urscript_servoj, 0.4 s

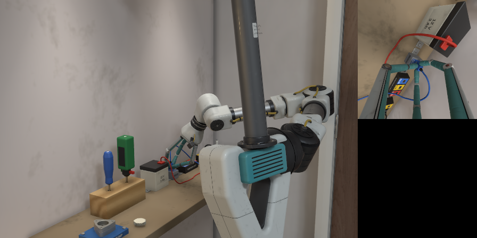R joints 124 69 -117 130 68 -59 51, 643 -250 51, 54 16 -83, 79 26 56, 8, tips 0 -5 196, 12 5 198, -13 5 198. Torso joints 229. Base. Camera -611 755 590, 75 -62 -22, -64 -77 -2
servoj([2.1698, 1.1962, -2.0408, 2.2736, 1.1895, -1.0234, 0.8864])
rq_move(243)
set_thumb([0.000, -0.005, 0.196])
set_index([0.012, 0.005, 0.198])
set_middle([-0.013, 0.005, 0.198])
set_torso([0.229])
set_base([0.000, 0.000, 0.0000])

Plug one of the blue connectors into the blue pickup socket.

servoj([2.1683, 1.1937, -2.0410, 2.2729, 1.1926, -1.0240, 0.8861])
rq_move(234)
set_thumb([0.000, -0.008, 0.196])
set_index([0.015, 0.007, 0.198])
set_middle([-0.016, 0.007, 0.198])
set_base([0.000, 0.000, 0.0001])
